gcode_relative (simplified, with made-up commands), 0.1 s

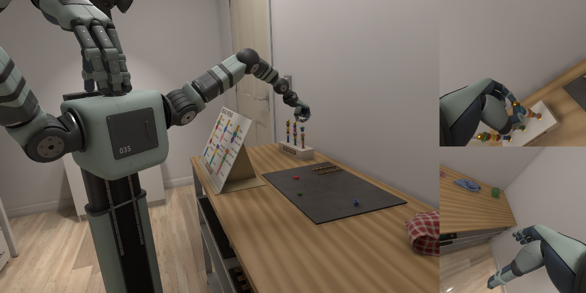R 516 -221 468, 0 0 -100, 100 0 0, 81, tips 13 -10 103, 18 89 104, 3 90 105, -11 90 102. L 209 793 179, 7 -2 -100, -31 -95 0, 3, tips 15 -27 90, 16 -49 92, 5 -38 54, -8 -35 49. Base. Camera 886 -377 482, -70 65 -28, 70 71 -9

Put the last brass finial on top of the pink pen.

T1 G91 G1 X-0.3 Y0.2 Z0.1
T2 G91 G1 X-4.8 Y4.0 Z-3.6 A0.0 B0.0 C0.0 S0.0
